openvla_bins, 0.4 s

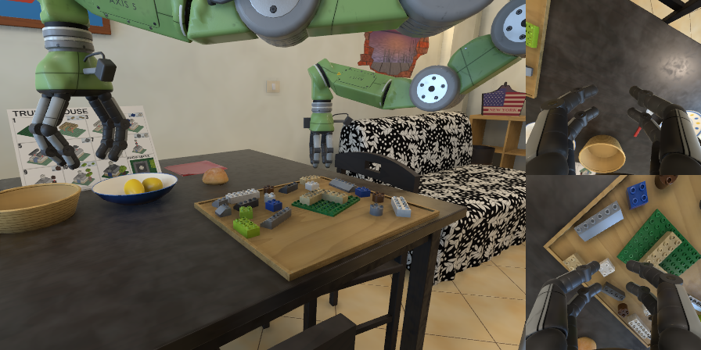R 176 -41 926, 2 97 25, -1 25 -97, 36, tips 19 -26 146, 18 26 146, -18 27 146, -18 -26 146. L -274 -32 470, 1 96 26, -55 22 -81, 44, tips 18 30 147, 18 -30 146, -18 -30 146, -18 30 146. Base. Camera 303, -1 -97 -26

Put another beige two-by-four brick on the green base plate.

119 122 175 126 54 109 74 128 128 128 128 128 128 128 128 128 128 128 128 128 128 128 128 128 128 91 128 128 128 128 128 128 128 128 128 128 128 128 128 128 128
